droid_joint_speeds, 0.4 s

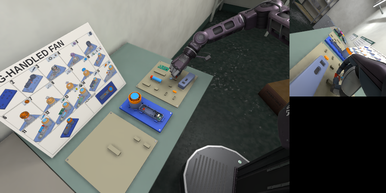R joints 80 69 -104 100 138 -30 -83, 479 -204 23, 24 21 -95, 27 92 28, 4, tips 15 27 90, 15 50 92, 6 37 56, -8 34 50, -18 34 45. Torso joints 598. Base. Camera 383 332 561, 27 -55 -79, -91 -42 -2

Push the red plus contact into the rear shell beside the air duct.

[-0.04, 0.01, 0.02, -0.01, 0.02, 0.03, -0.03, 1.00, 0.000, 0.000, 0.000, 0.000, 0.000, 0.000, 0.000, 0.000, 0.000, 0.000, 0.000, 0.000, 0.000, 0.000, 0.000, 0.000, 0.000, 0.000, 0.000]
